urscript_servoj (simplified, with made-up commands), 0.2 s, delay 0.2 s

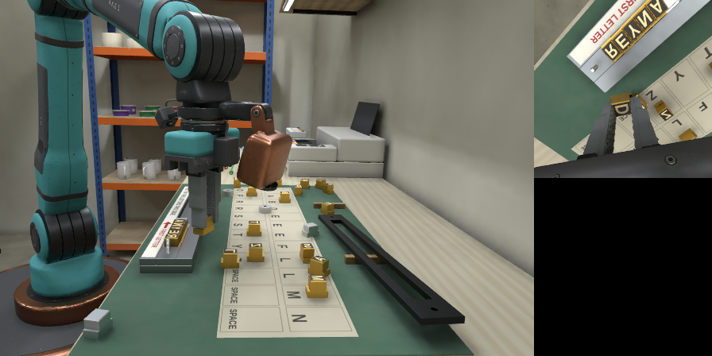R joints 34 6 105 0 69 -20, 592 -360 87, 0 0 -100, 25 97 0, 19. Camera 777 -855 263, -19 96 -22, 98 20 3
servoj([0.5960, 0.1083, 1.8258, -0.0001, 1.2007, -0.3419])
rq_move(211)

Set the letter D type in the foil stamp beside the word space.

servoj([0.5552, 0.0043, 1.9424, 0.0033, 1.1870, -1.2635])
rq_move(255)
